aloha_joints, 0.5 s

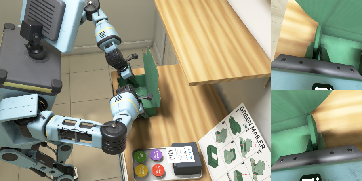R joints 117 28 -107 106 -121 70 -95, 551 -98 21, 47 2 -88, 3 -100 0, 9. L joints 129 32 -118 114 -120 64 -86, 538 127 47, 51 -1 -86, 1 -100 2, 21. Torso joints 428. Base. Camera 325 -985 1188, 13 67 -73, 98 -18 1
[2.249, 0.550, -2.053, 1.994, -2.093, 1.116, -1.503, 0.19, 2.037, 0.492, -1.859, 1.855, -2.114, 1.222, -1.650, 0.08, 0.428, 0.000, 0.000, 0.000]

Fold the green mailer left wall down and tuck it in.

[2.257, 0.549, -2.054, 1.988, -2.074, 1.128, -1.523, 0.09, 2.028, 0.497, -1.872, 1.872, -2.170, 1.217, -1.617, 0.00, 0.428, 0.000, 0.000, 0.000]
